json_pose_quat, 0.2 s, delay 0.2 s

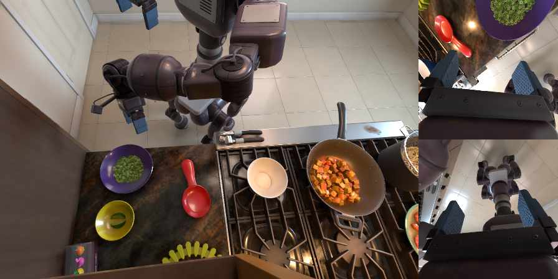R 456 54 428, 0 0 -100, 0 -100 0, 94. L 640 154 174, 31 47 -83, -15 -83 -53, 94. Camera 777 537 809, -36 -22 -91, -63 77 6
{"right": {"position": [0.456, 0.054, 0.428], "rotation": [0.000, -1.000, 0.000, 0.002], "gripper": 0.094}, "left": {"position": [0.640, 0.154, 0.174], "rotation": [0.263, -0.949, 0.116, -0.129], "gripper": 0.094}}

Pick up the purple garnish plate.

{"left": {"position": [0.645, 0.102, 0.164], "rotation": [0.325, -0.891, 0.285, -0.143]}}
